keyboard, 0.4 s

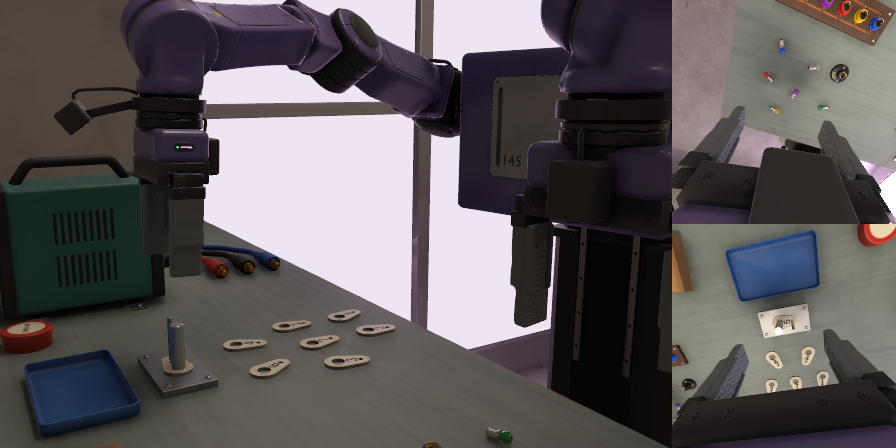R -167 154 643, -5 100 -3, -49 0 87, 94. L 176 155 426, 0 100 0, -63 0 77, 94. Camera 285, 0 19 98, 100 1 0

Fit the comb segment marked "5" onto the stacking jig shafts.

esc
